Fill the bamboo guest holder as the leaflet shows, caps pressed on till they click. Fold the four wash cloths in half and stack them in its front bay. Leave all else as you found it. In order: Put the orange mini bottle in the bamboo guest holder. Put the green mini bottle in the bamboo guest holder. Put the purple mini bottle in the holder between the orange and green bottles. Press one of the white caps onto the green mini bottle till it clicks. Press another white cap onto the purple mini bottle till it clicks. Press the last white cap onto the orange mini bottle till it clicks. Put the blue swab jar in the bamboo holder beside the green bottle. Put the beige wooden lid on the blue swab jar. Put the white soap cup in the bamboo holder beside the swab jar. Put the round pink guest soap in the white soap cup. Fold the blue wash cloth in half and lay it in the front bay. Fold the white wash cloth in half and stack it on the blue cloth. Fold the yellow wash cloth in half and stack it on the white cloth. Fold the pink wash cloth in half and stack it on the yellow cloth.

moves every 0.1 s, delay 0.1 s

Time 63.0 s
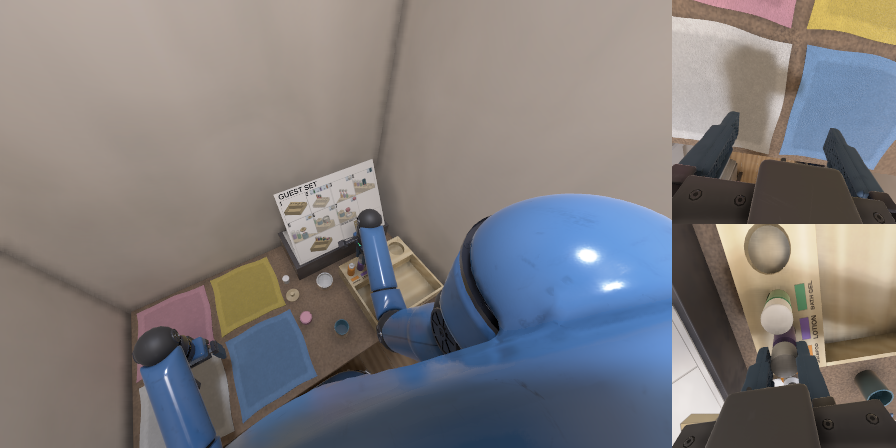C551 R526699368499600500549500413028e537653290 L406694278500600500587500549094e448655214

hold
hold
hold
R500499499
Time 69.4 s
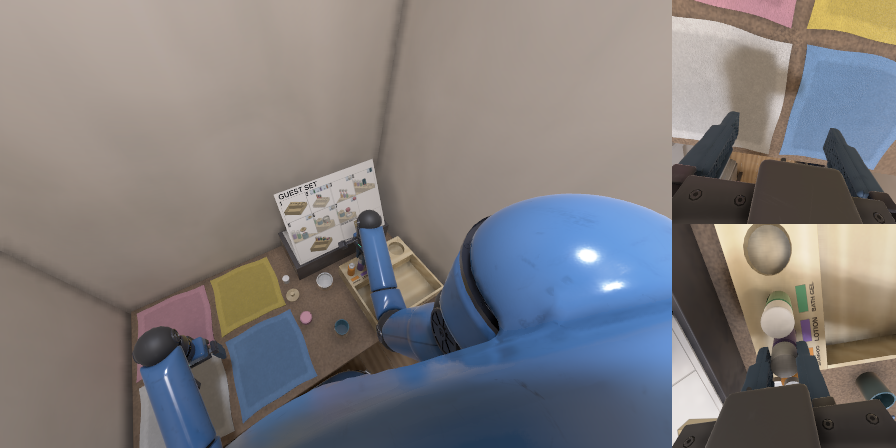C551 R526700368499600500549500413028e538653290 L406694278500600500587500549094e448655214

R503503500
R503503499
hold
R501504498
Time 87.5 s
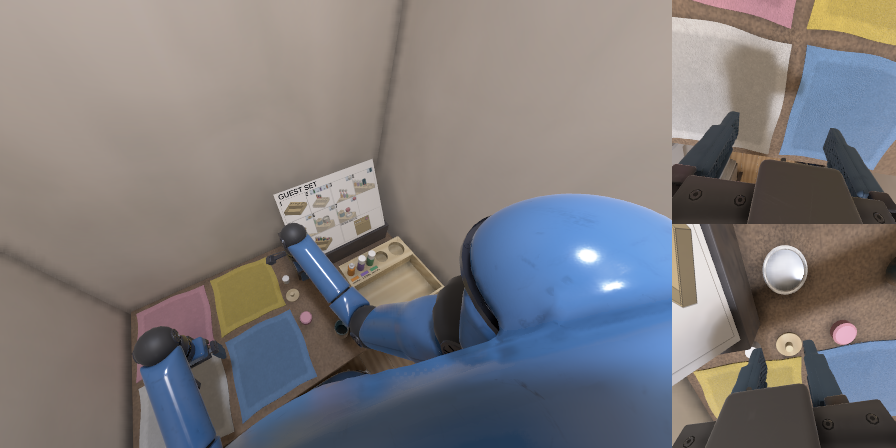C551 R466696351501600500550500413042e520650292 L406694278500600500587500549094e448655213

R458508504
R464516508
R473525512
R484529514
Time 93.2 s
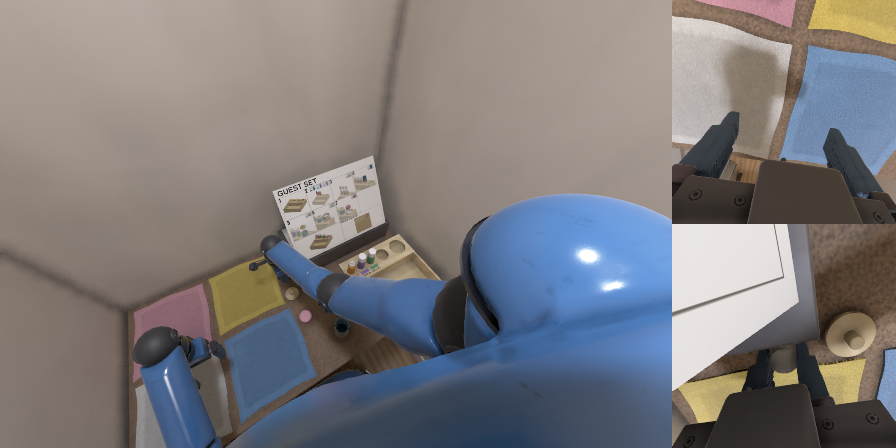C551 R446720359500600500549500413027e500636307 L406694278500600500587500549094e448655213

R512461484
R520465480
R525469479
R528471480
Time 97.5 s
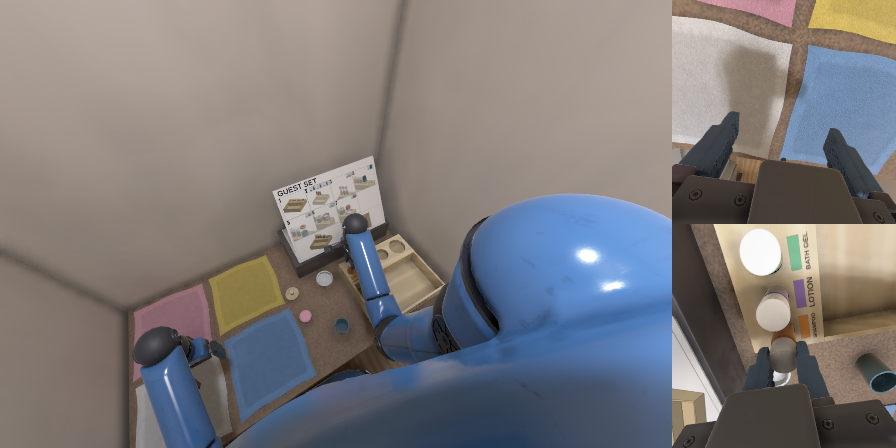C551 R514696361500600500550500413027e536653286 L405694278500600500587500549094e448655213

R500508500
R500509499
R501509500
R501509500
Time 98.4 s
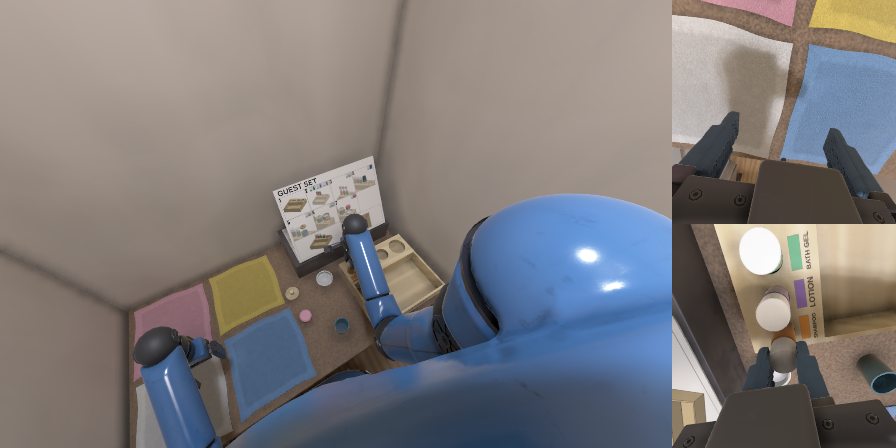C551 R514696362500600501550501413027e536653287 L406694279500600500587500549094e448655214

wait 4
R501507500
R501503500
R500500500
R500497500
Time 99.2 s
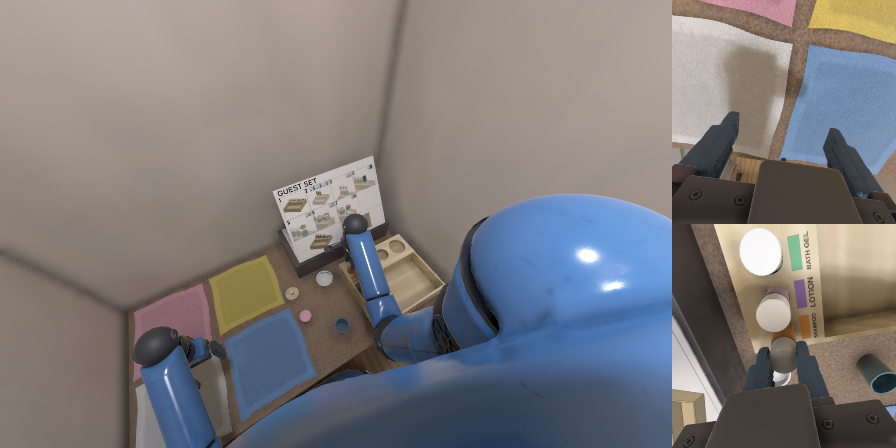C551 R514696361500600500550500413027e536653286 L406694278500600500587500549094e448655213

R500495499
R500495499
hold
hold
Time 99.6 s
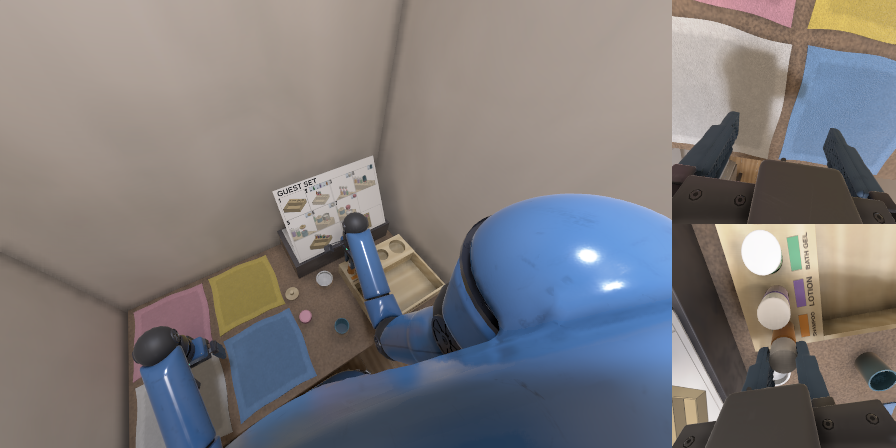C551 R514695361500600500550500413027e536653286 L405694278500600500587500549094e448655213

hold
R500503500
R500505500
hold
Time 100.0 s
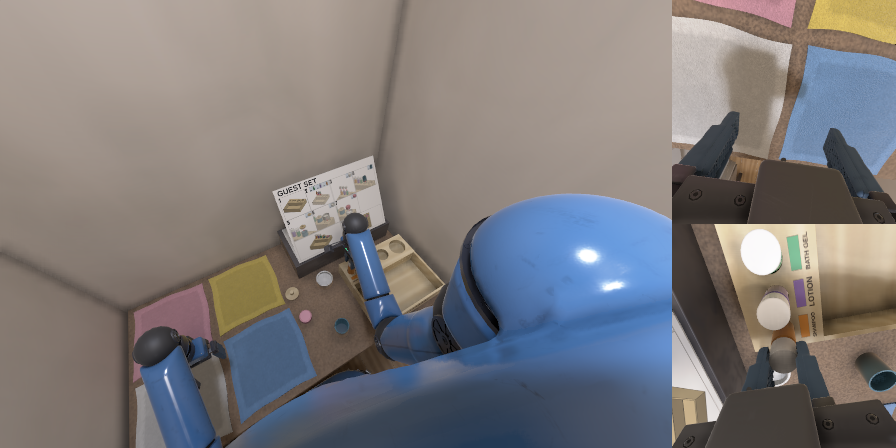C551 R514696361500600500550500413027e536653285 L405694278500600500587500549094e448655213

R500500500500500500519
hold
hold
hold
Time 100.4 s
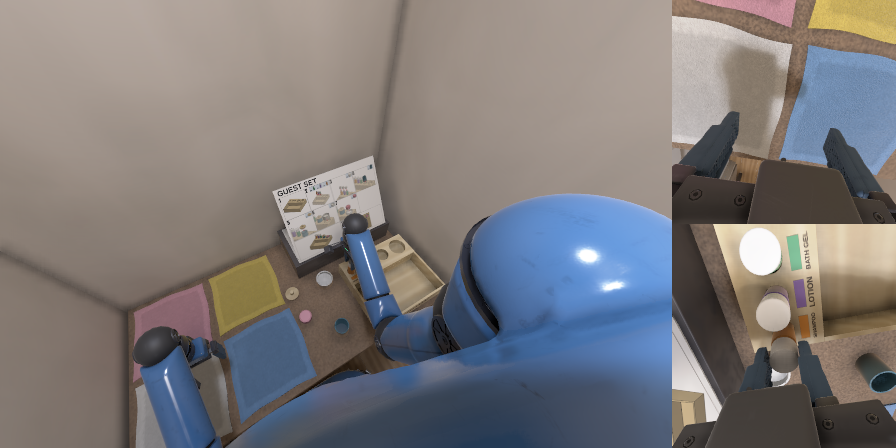C551 R514696361500600500550500413038e536653286 L405694278500600500587500549094e448655213

hold
hold
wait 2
R493499496
R485499491
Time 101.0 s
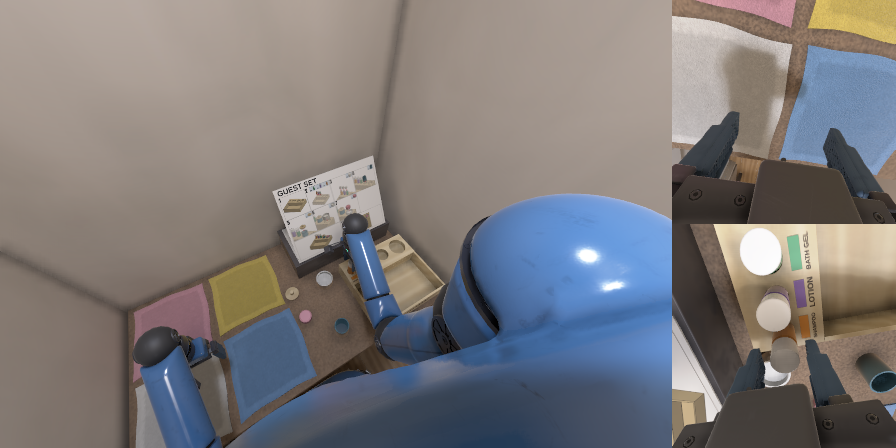C551 R514696361500600500550500413046e536653286 L405694278500600500587500549094e448655213

R476498484
R472497477500501500506
R480499469
R492502462500500500513
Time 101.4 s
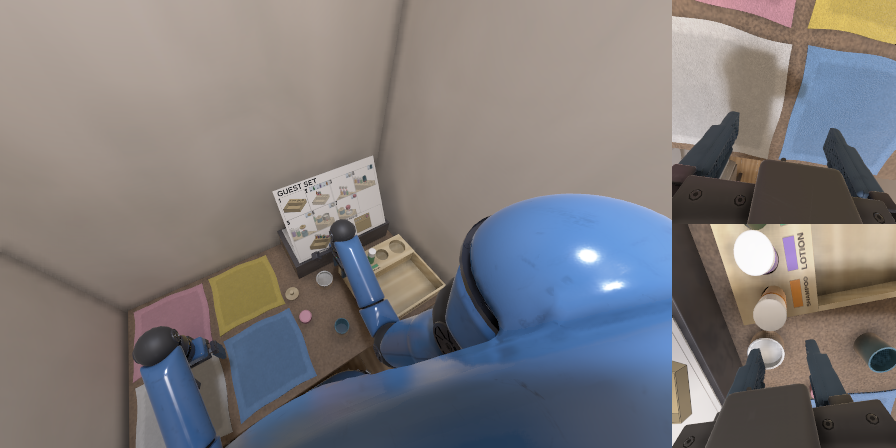C551 R503695350500600500549500413052e536654279 L406694278500600500587500549094e448655213

R500503459
R504504459499500501506
R505505459
R505506459500500500506
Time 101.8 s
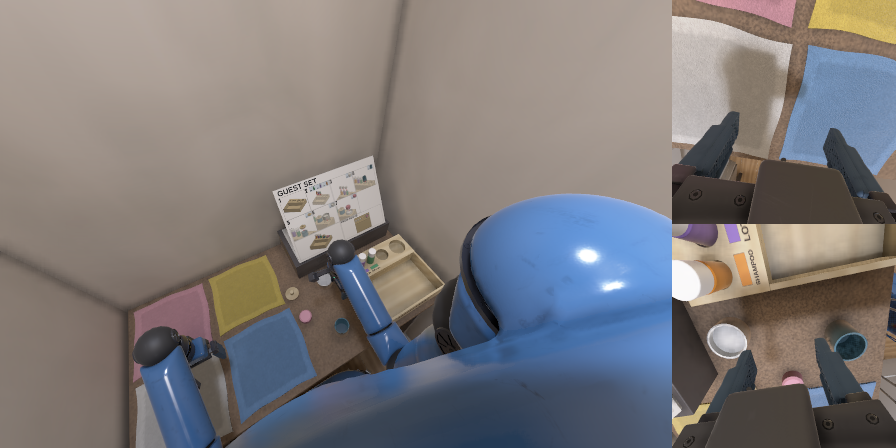C551 R504697332500600500549500413065e543655265 L405694278500600500587500549094e448655213

R504507460
R503509462
R502514467
R501517474
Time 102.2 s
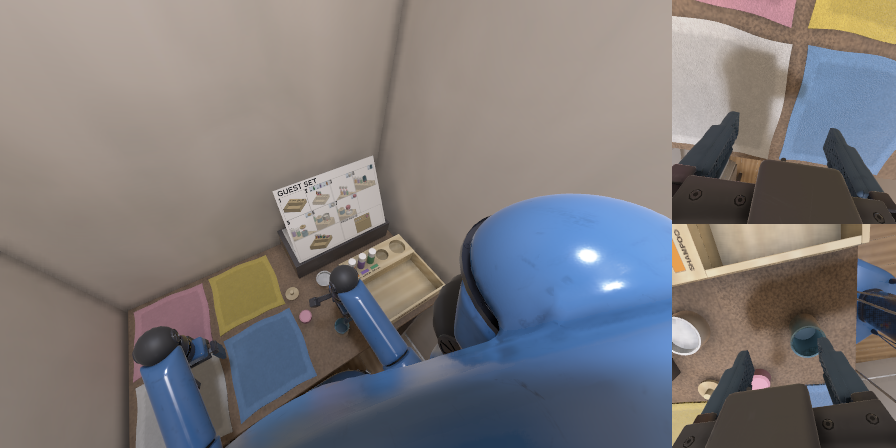C551 R505701316500600501549500413071e553653252 L406694278500600500587500549094e448655213

R500516482
R499512488
R499506494
hold
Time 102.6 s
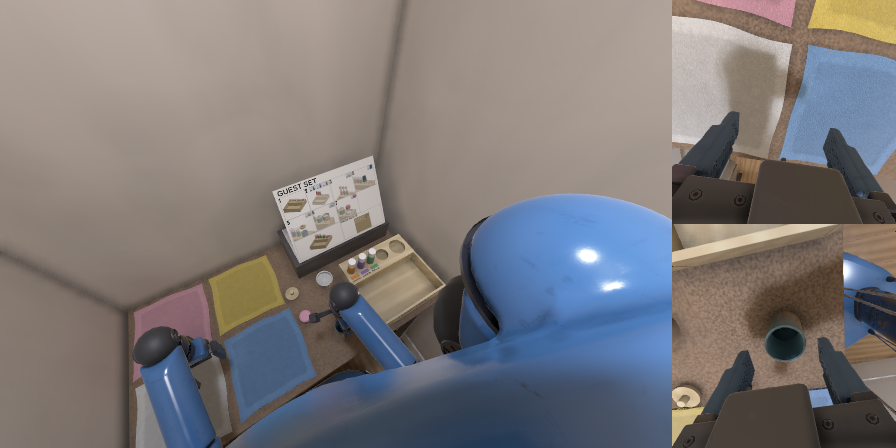C551 R505707310500600500549500413071e557651249 L405694278500600500587500549094e448655213

hold
R500509500
R500519500499500500497
R500522500
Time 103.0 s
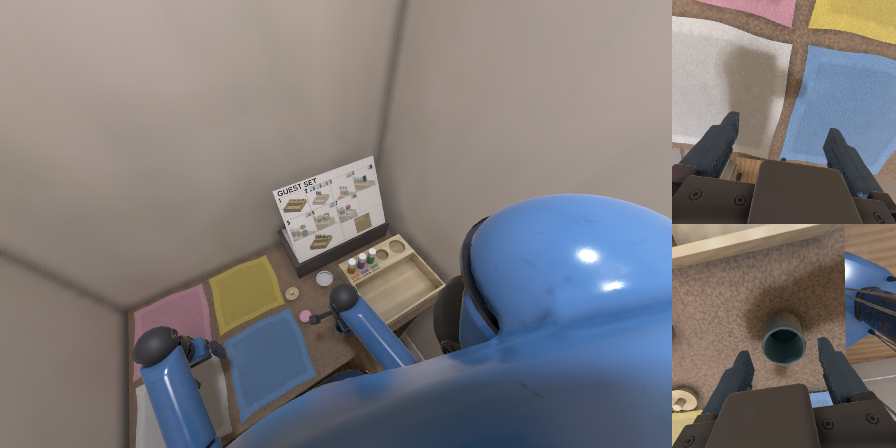C551 R505710310500600500549500413071e557651249 L405694278500600500587500549094e448655213

R499521500
R500518500
R500513500
R500507500
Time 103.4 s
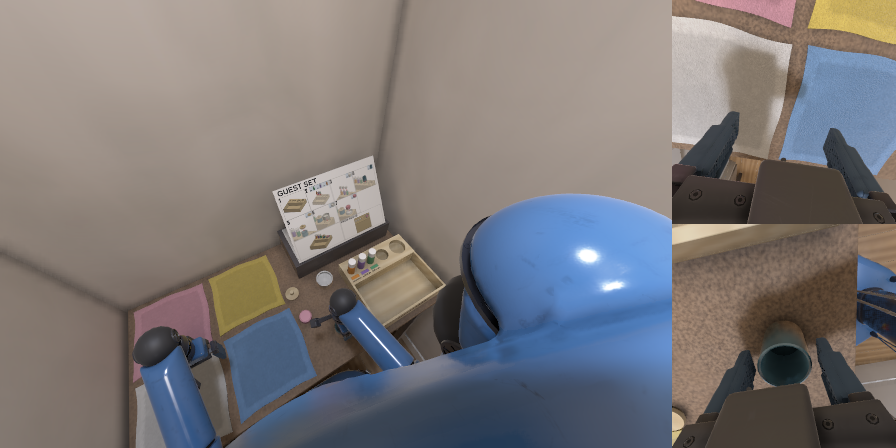C551 R505719310500600499549499413068e557652250 L406694278500600500587500549094e448655213

hold
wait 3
R500500500500499500494
hold
hold
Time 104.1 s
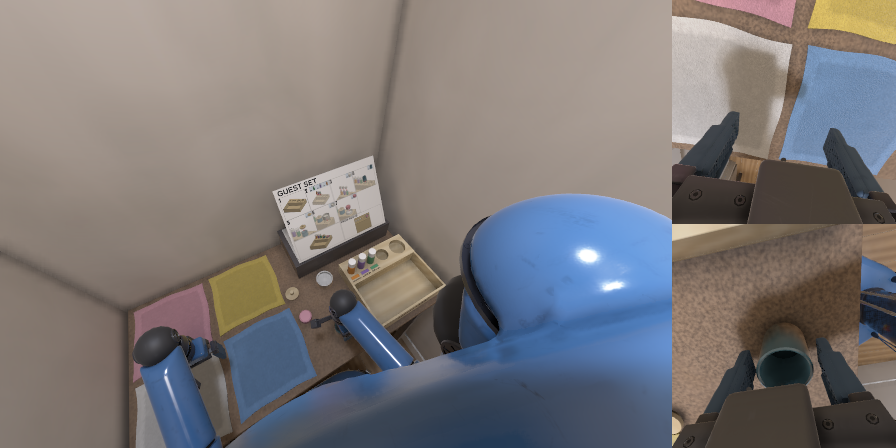C551 R505720310500600499550499413068e557652250 L405694278500600500587500549094e448655213

hold
hold
R500499500500500500494
hold
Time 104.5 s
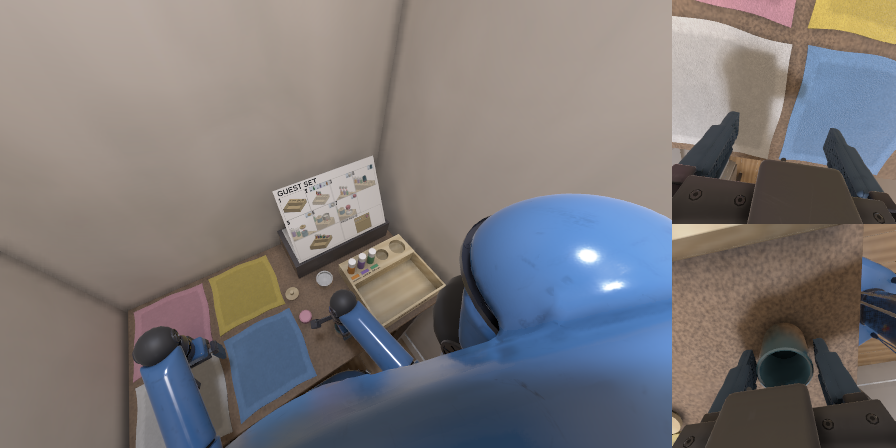C551 R505720310500600499550499413062e557652250 L405694278500600500587500549094e448655213

R500500500500500500494
hold
R500500500500500500494
hold
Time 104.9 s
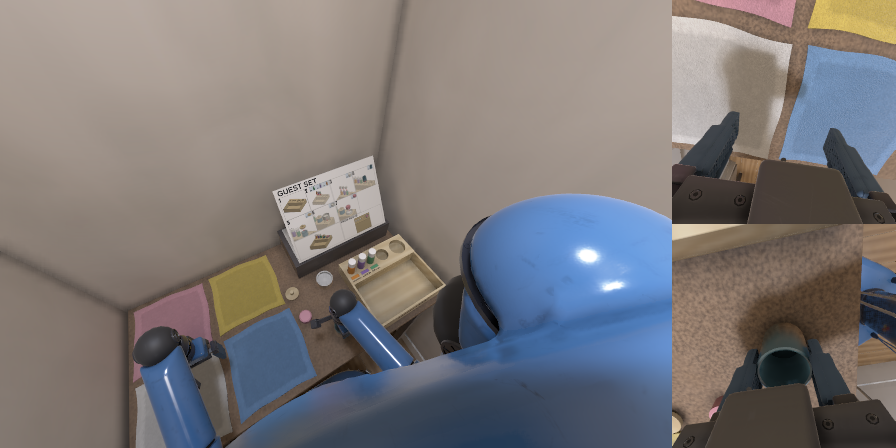C551 R505719310500600499550499413051e556652250 L405694278500600500587500549094e448655213

hold
hold
hold
R501491500
R503481501
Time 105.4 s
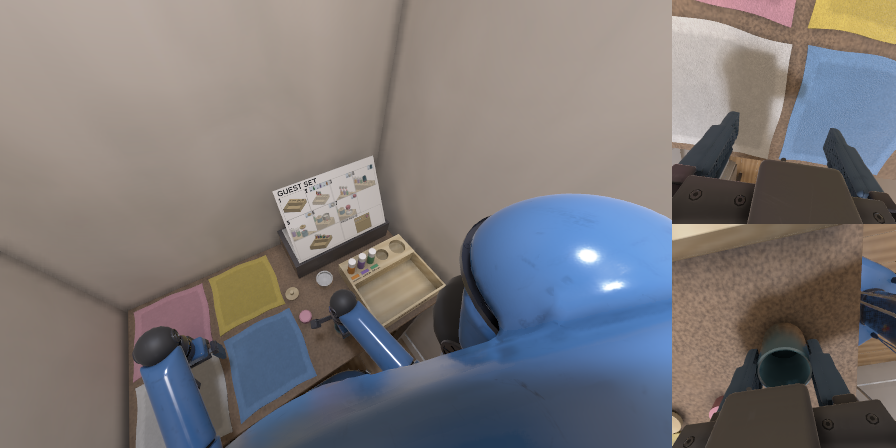C551 R505718310500600499550499413051e557652250 L405694278500600500587500549094e448655213

R505470503500501501500
R508461504
R513461508501500500504
R520467514
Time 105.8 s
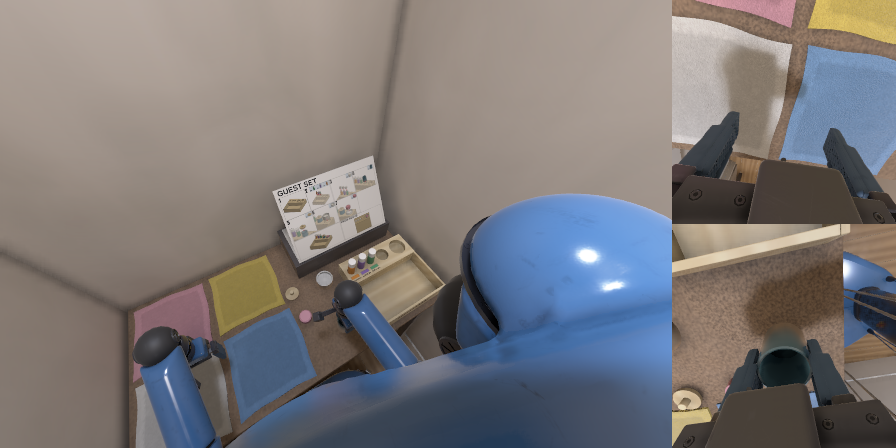C551 R509703312499600500549501413050e556651247 L405694278500600500587500549094e448655213

R527480521
R532492527
R535498529
R536500529
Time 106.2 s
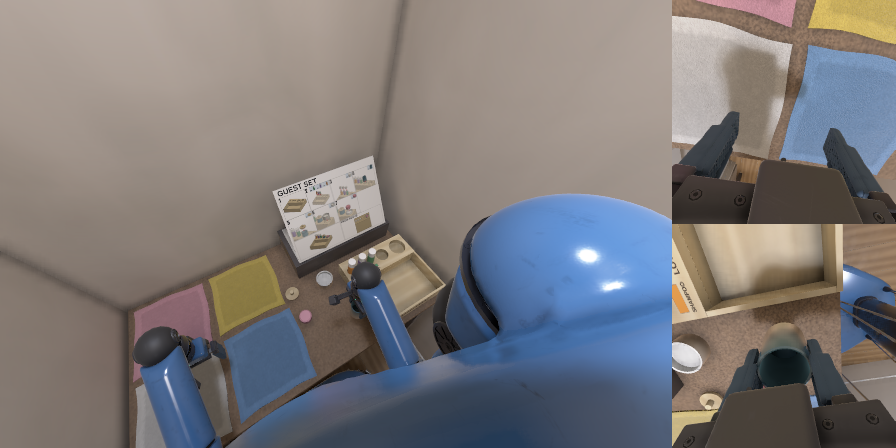C551 R520697321498600500549501413050e550652247 L405694278500600500587500549094e448655213

R536501529
R535500529
R535500528
R536500528
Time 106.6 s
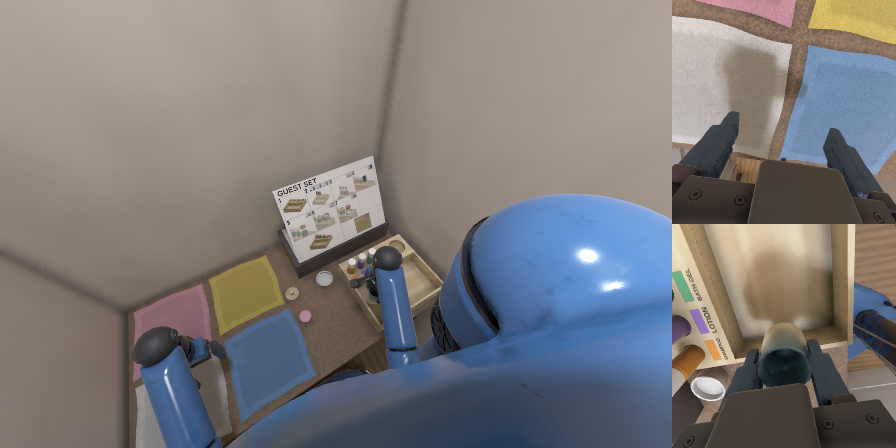C551 R538697335498600500549501413050e541654257 L405694278500600500587500549094e448655213

R536500529
R535500530
R533501532
R528501534
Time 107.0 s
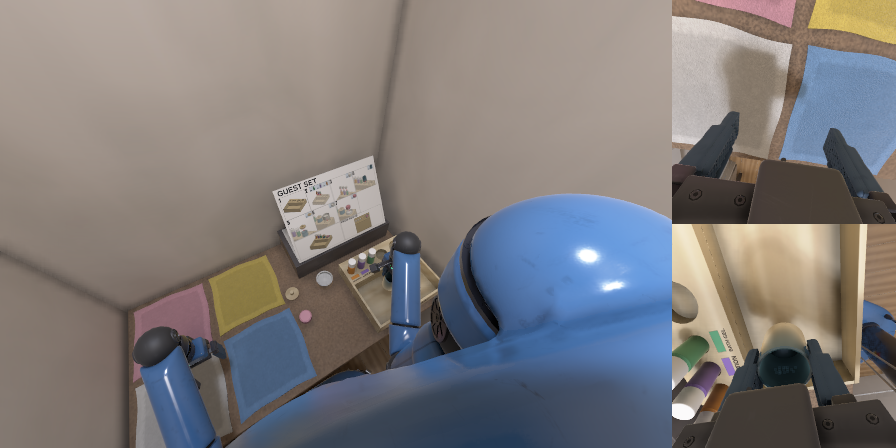C551 R551697346499600500549501413050e540655267 L405694278500600500587500549094e448655213

R518501539
R506501542
R493501542
R484501540
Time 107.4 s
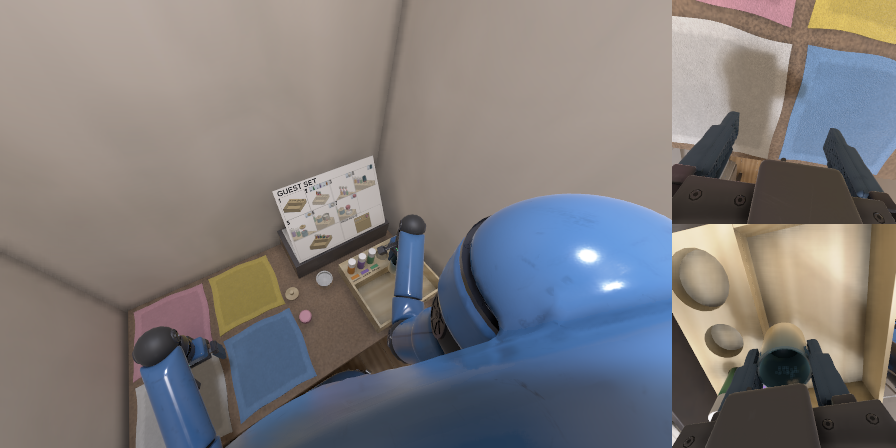C551 R557698364499600500549500413050e543654284 L405694278500600500587500549094e448655213

R481501536
R483502529
R488504519
R494506510
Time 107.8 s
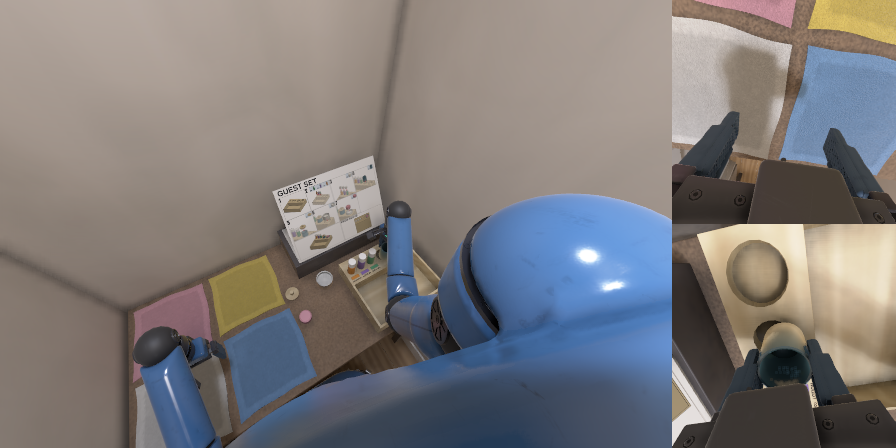C551 R550699378500600500549500413050e543650298 L406694278500600500587500549094e448655213

R497505504
hold
hold
hold
R501500500
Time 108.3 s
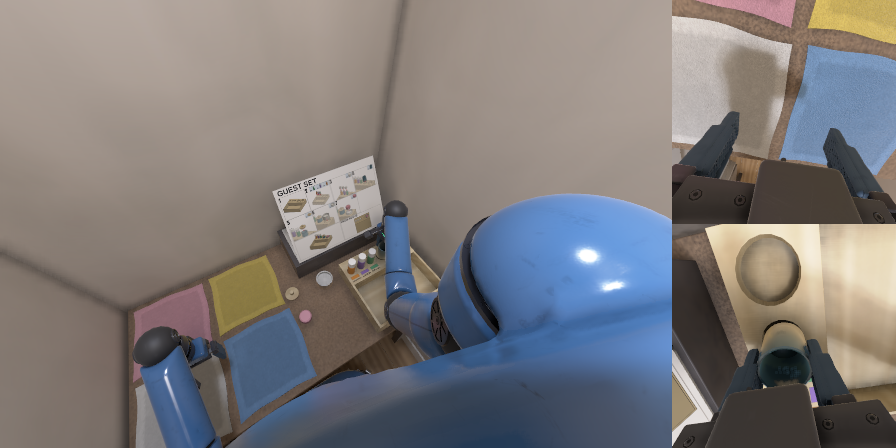C551 R549701380499600500549501413050e543649300 L405694278500600500587500549094e448655213

R501502500
R500504501
R500505500
R500505500
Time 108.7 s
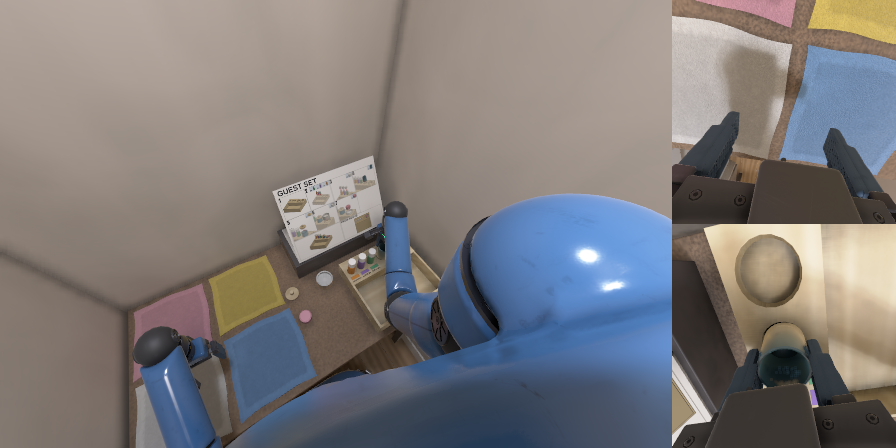C551 R549703380499600500549501413050e543649301 L405694278500600500587500549094e448655213

R500505500
R500504500
R500504500
R500505499
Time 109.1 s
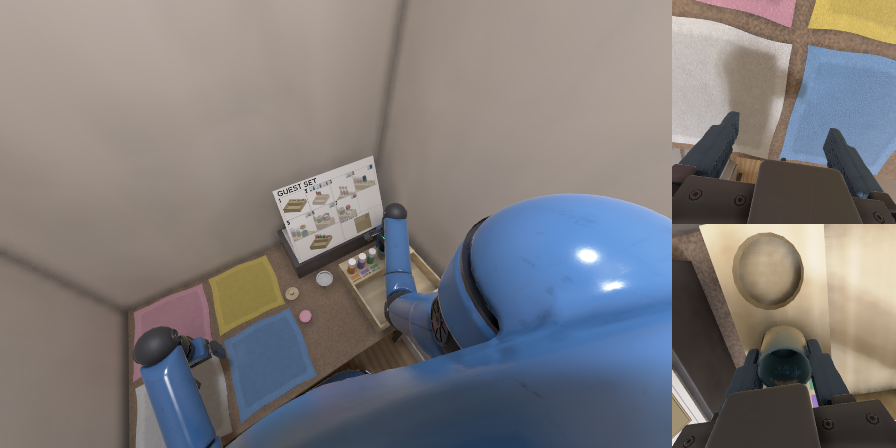C551 R549705381499600500549501413050e543649301 L405694278500600500587500549094e448655213

R500505499
R500505500
R501505500
R501504500
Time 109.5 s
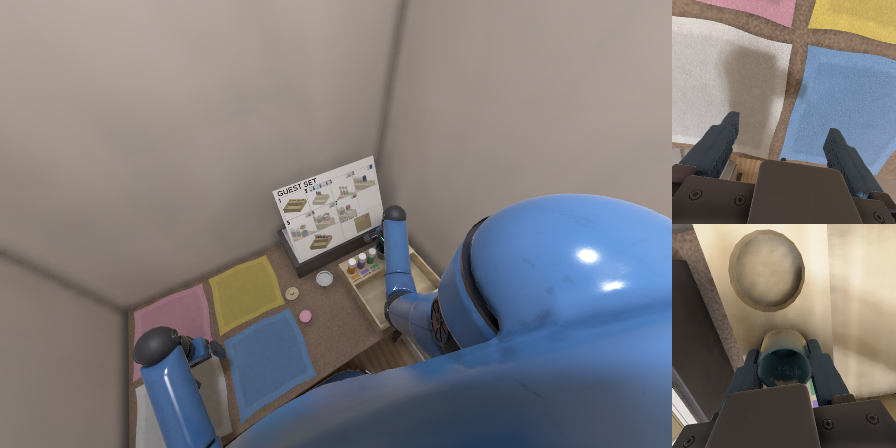C551 R549708380499600500549501413050e543649301 L405694278500600500587500549094e448655213

R500499500
hold
R500500500
hold
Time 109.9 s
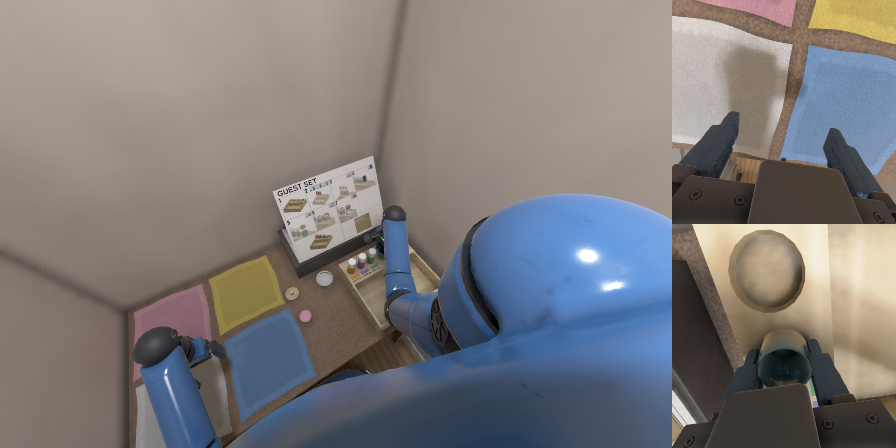C551 R549708381499600500549501413050e543649300 L405694278500600500587500549094e448655213

hold
hold
R500500499500500500516
hold
hold
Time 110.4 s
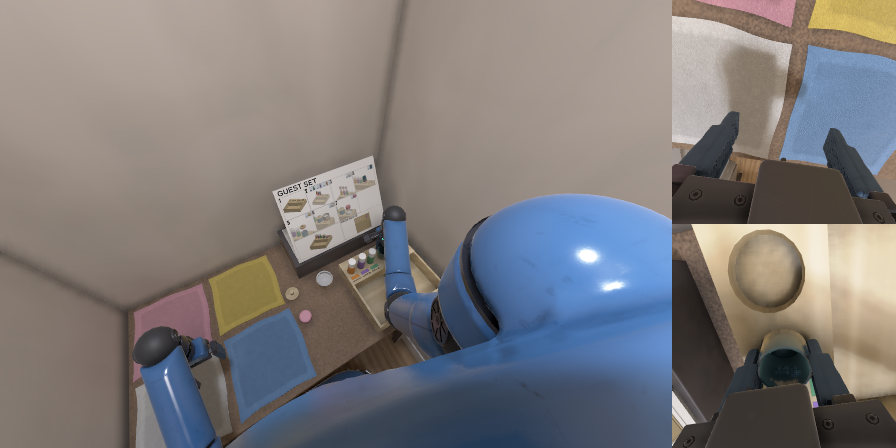C551 R549708380499600501549501413050e543649300 L406694278500600500587500549094e448655213

hold
hold
hold
hold
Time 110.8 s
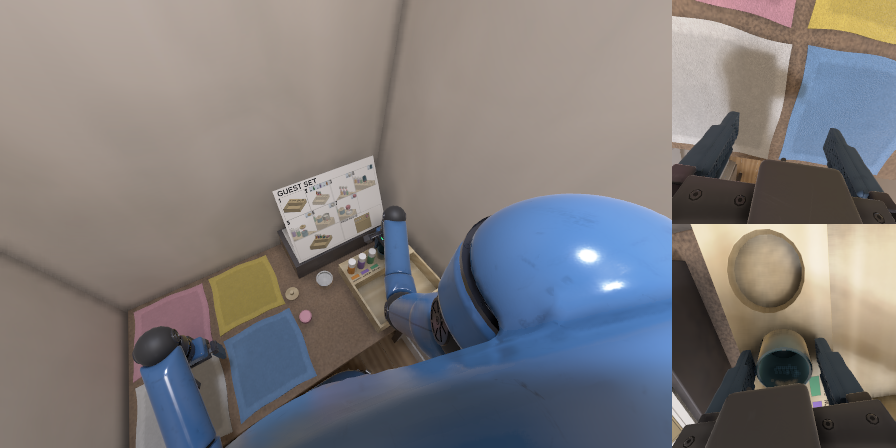C551 R549708380499600500549501413066e543649300 L405694278500600500587500549094e448655213

hold
R500490500
R501480499499500500497
R502472493
R504469485500500499500
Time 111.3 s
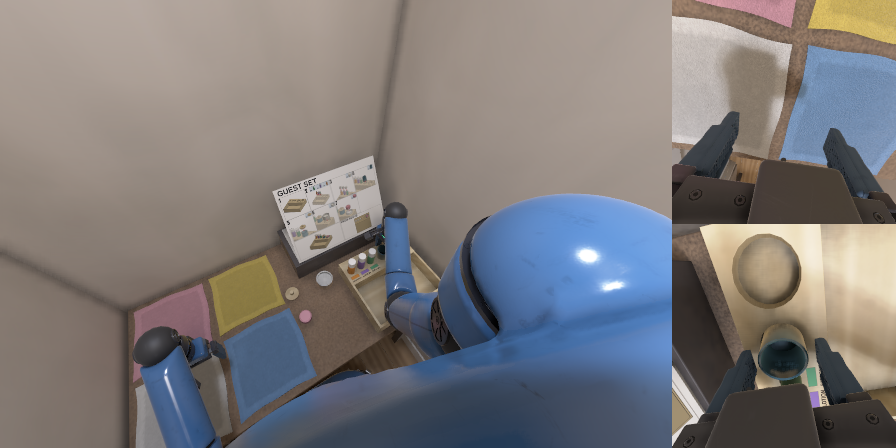C551 R549702380499600500549500413066e543649300 L405694278500600500587500549094e448655213

R508478471
R509491460499500500494
R500498456
R489500457500500500494
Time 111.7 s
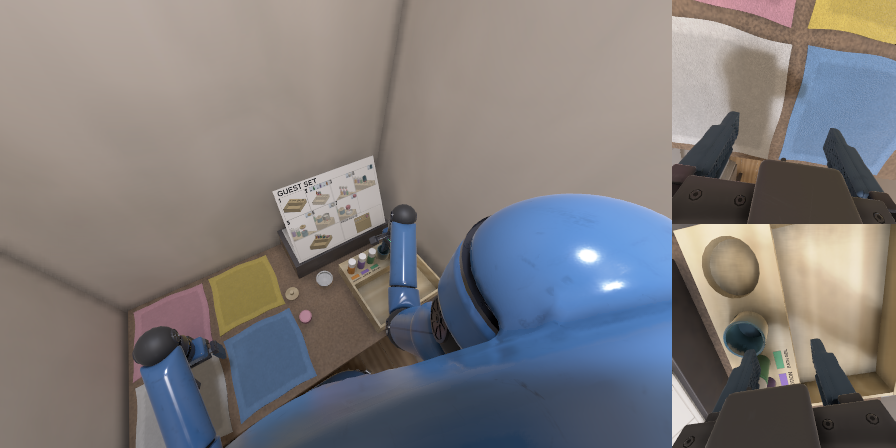C551 R552694366500600500549500413057e543652291 L405694278500600500587500549094e448655213

R475502464
R465504472499501500494
R460505477
R459505478500500500496
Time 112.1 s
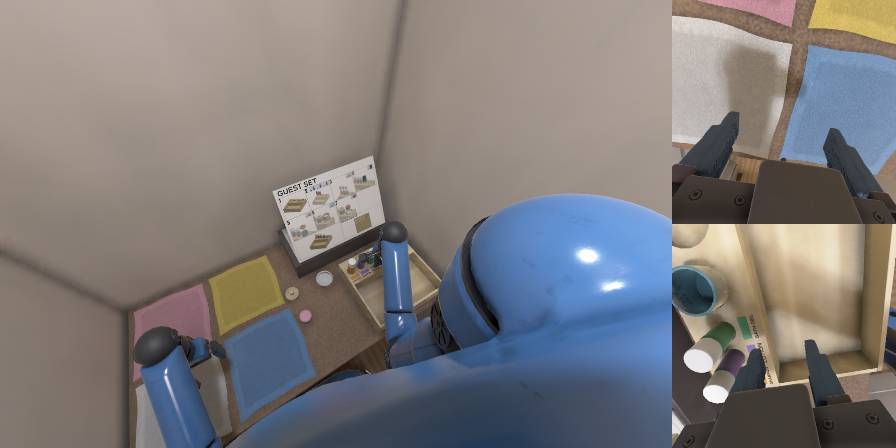C551 R537695350500600500549500413045e541655273 L406694278500600500587500549094e448655213

R460504478
R460504478500500501497
R459505478
R458505480
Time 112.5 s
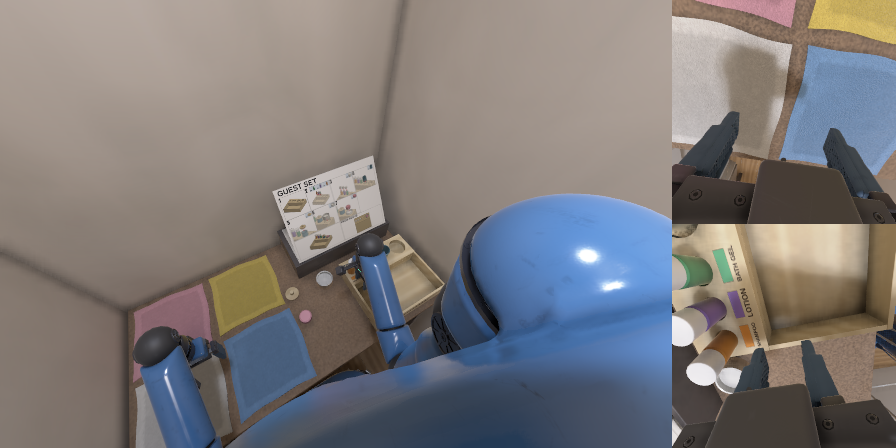C551 R522697341501600500549500413038e541655266 L405694278500600500587500549094e448655213

R456506486
R455507491499500500497
R454507495
R454508500
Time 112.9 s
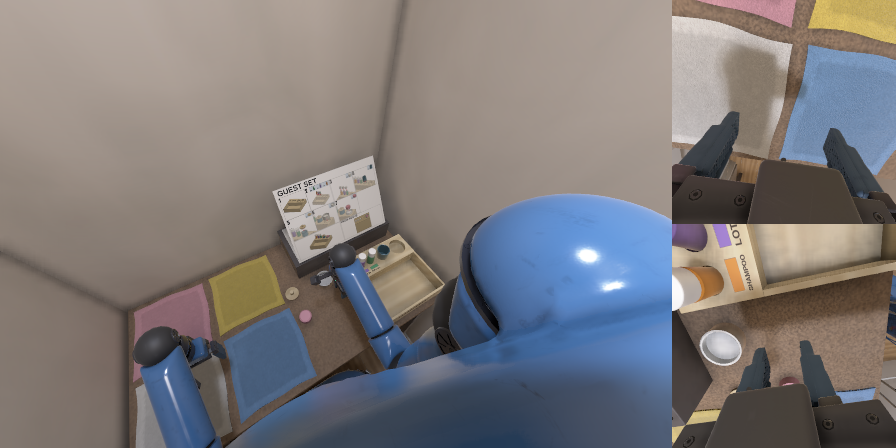C551 R500700335501600500549499413035e541655268 L405694278500600500587500549094e448655213

R454508504
R454509507
R454509509
R454508509500500501497
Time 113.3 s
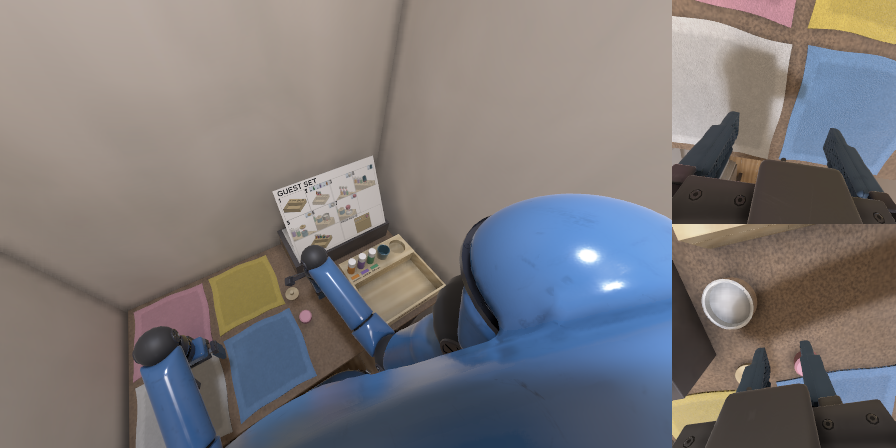C551 R482704337501600499549499413035e534655276 L405694278500600500587500549094e448655213

R454508509
R455509509
R462511509
R470513509
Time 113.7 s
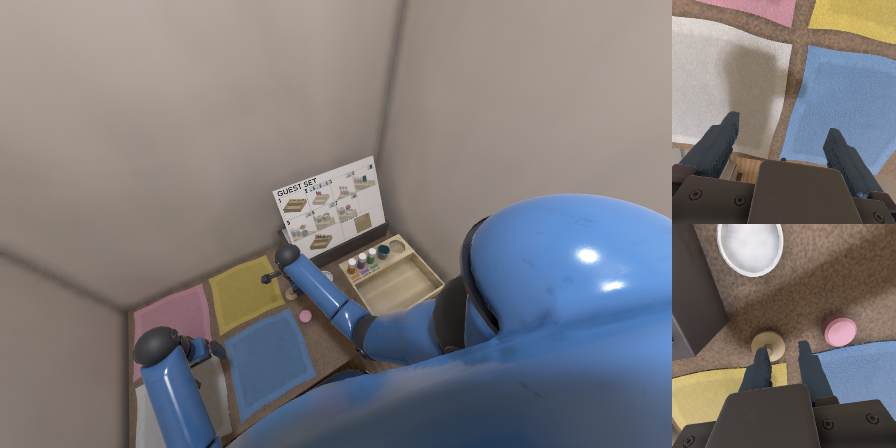C551 R461709341501600499549499413032e519650288 L406694278500600500587500549094e448655213

R482514508
R493513507
R498508504
hold
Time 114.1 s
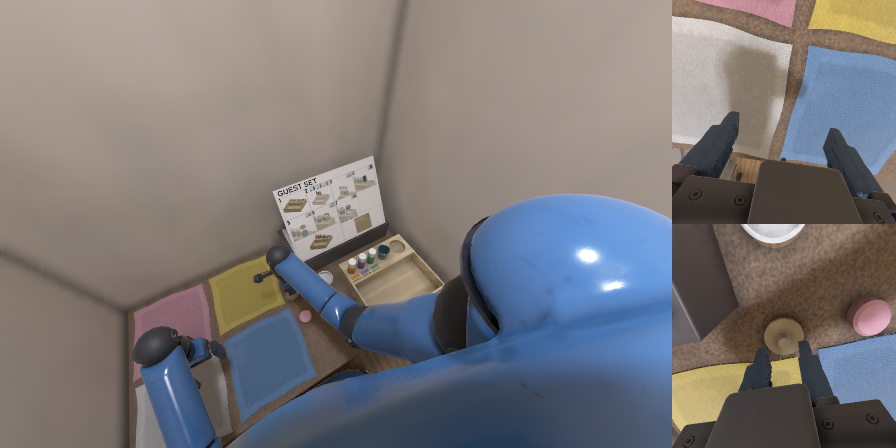C551 R456714344501600499549499413032e515648291 L406694278500600500587500549094e448655213

hold
hold
hold
R500502500
R500504500
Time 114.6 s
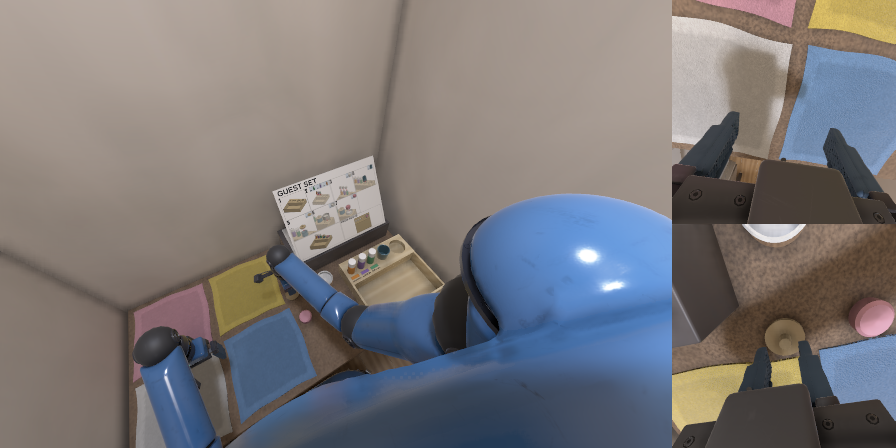C551 R456714344500600499549499413032e515648291 L406694278500600500587500549094e448655213

R500505500
R500505499
R500505499
R500506499501500501497
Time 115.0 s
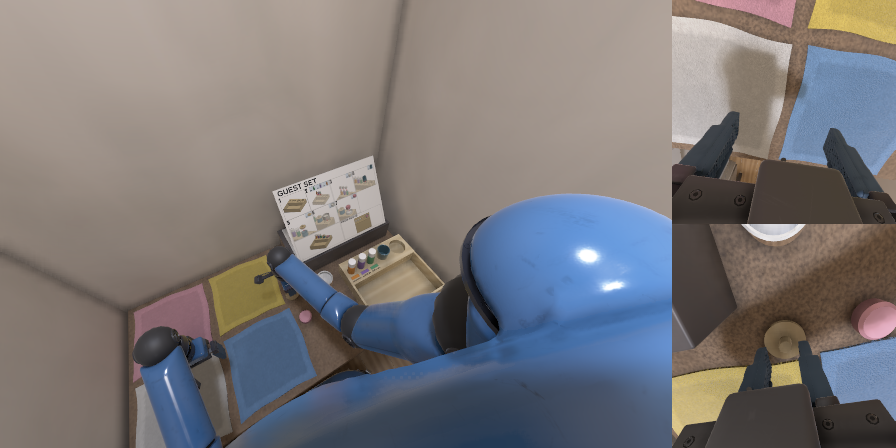C551 R456716344500600499549499413032e515648291 L405694278500600500587500549094e448655213

R500506500
R501505500
R501505500
R500505499
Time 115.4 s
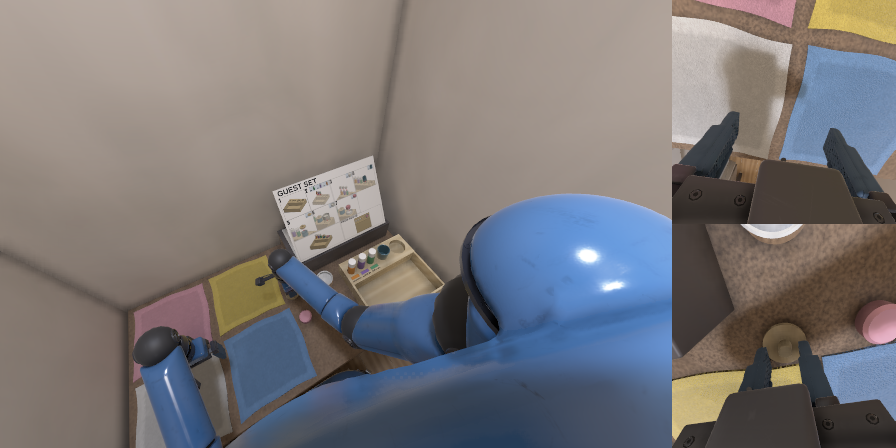C551 R456719344500600500549500413031e515648291 L405694278500600500587500549094e448655213

R500505499
R500505500
R500505500
R500505500
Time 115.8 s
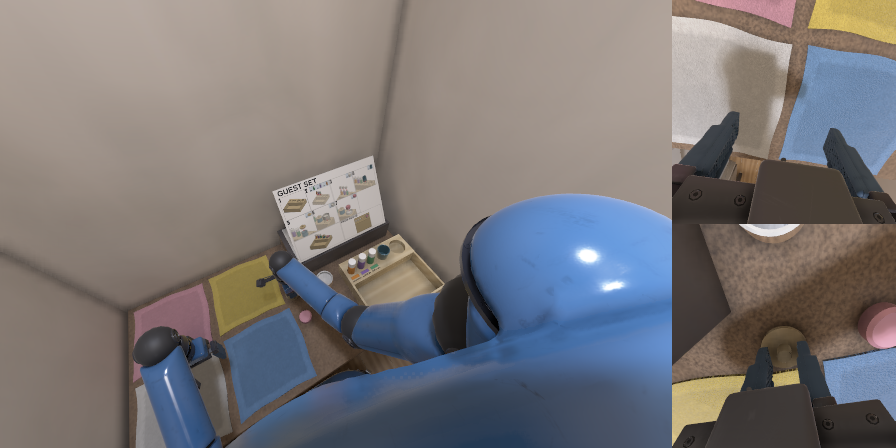C551 R456722344500600500549500413029e515648291 L406694278500600500587500549094e448655213

R500505499500499500500
R500503500
R500501500
hold
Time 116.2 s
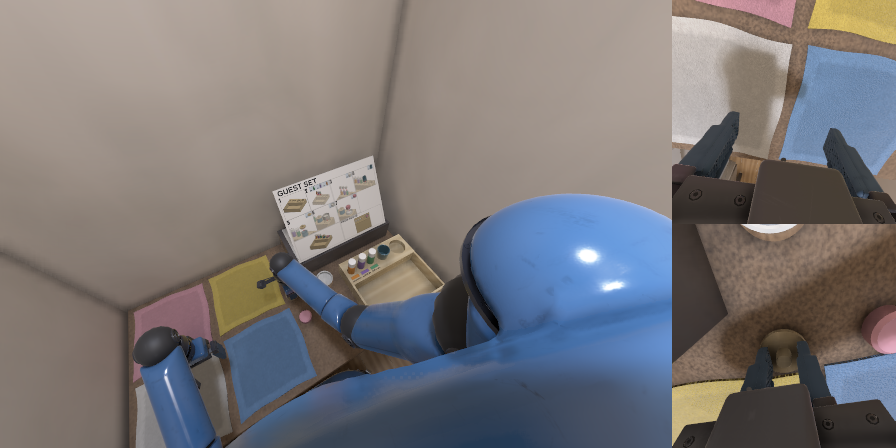C551 R456724344500600500550500413029e515648292 L405694278500600500587500549094e448655213

hold
R500500500500500500493
hold
R500499500
hold
R500500500500500500493
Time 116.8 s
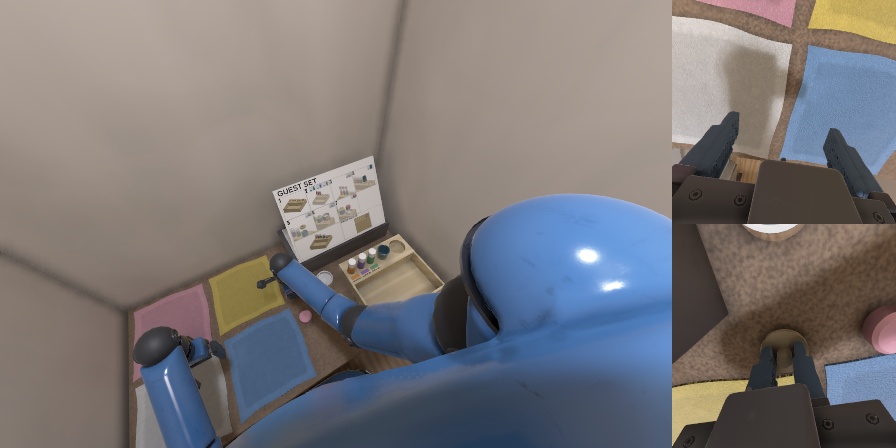C551 R456723344500600500550500413022e515648292 L406694278500600500587500549094e448655213

hold
R500500500500500500494
hold
R500500500500500500495
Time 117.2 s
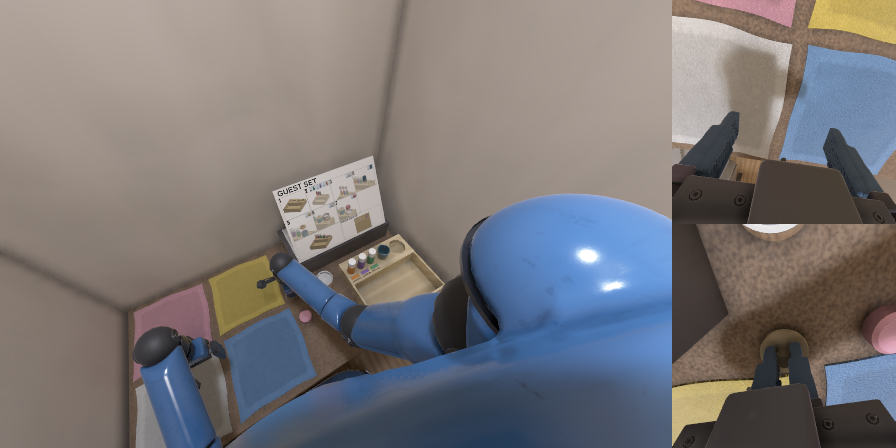C551 R456724344500600500550500413014e514648292 L405694278500600500587500549094e448655213

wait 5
R501491498
R503482497
R508472495
R515467492
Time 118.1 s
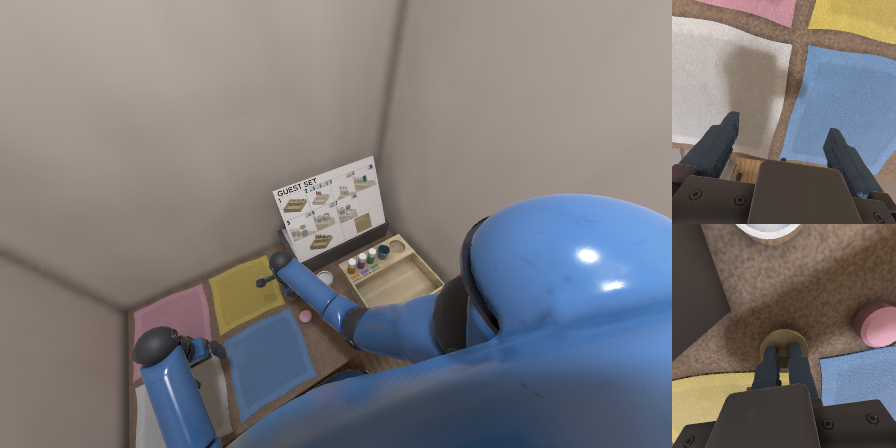C551 R458716342499600501550501413014e517650289 L406694278500600500587500549094e448655213

R527473490
R537483489
R541488489499501499500
R542489489
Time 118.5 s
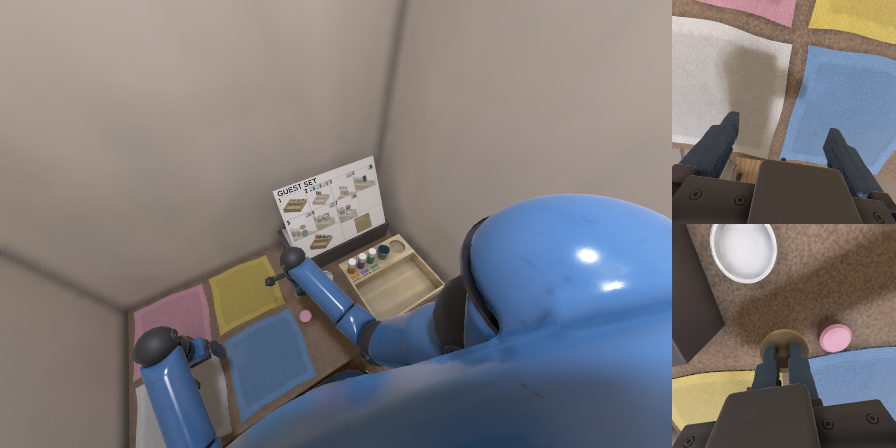C551 R470707338499600500550501413014e525653283 L406694278500600500587500549094e448655213

R542490489
R542490490
R542490492
R543490494
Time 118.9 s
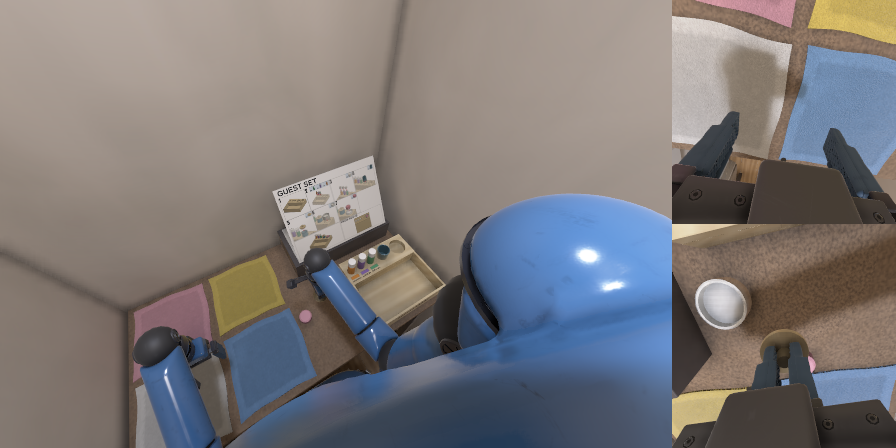C551 R488703334499600500549500413014e537655273 L405694278500600500587500549094e448655213

R543491498
R543492503
R542494509
R542495514
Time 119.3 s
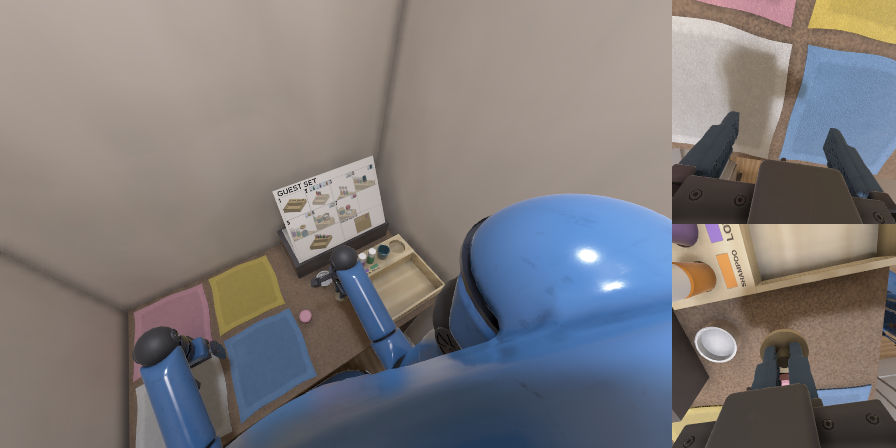C551 R507699334499600500549500413014e543655265 L405694278500600500587500549094e448655213

R541496517
R539496520
R539497522
R539497522
